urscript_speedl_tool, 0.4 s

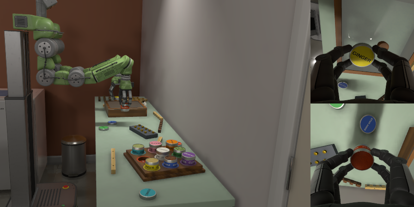R -173 381 1744, 0 100 0, -38 0 92, 36, tips 19 -26 146, 18 26 146, -18 27 146, -18 -27 146. L -253 393 2024, 1 100 0, 92 -1 39, 42, tips 19 28 146, 18 -29 146, -18 -31 146, -18 30 146. Base. Camera 515, 1 21 98, 100 -4 0

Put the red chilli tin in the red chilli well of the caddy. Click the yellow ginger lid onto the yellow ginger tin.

speedl(in_tool([0.000, -0.001, 0.000, 0.00, 0.00, 0.00]), a=5) # right
rq_move(213) # right
set_thumb([0.000, 0.000, 0.000]) # right
set_index([0.000, 0.000, 0.000]) # right
set_middle([0.000, 0.000, 0.000]) # right
set_ring([0.000, 0.000, 0.000]) # right
speedl(in_tool([-0.142, -0.134, -0.004, 0.00, 0.01, 0.01]), a=5) # left
rq_move(201) # left
set_thumb([0.000, 0.000, 0.000]) # left
set_index([0.000, 0.000, 0.000]) # left
set_middle([0.000, 0.000, 0.000]) # left
set_ring([0.000, 0.000, 0.000]) # left
set_base([0.000, 0.000, 0.000])
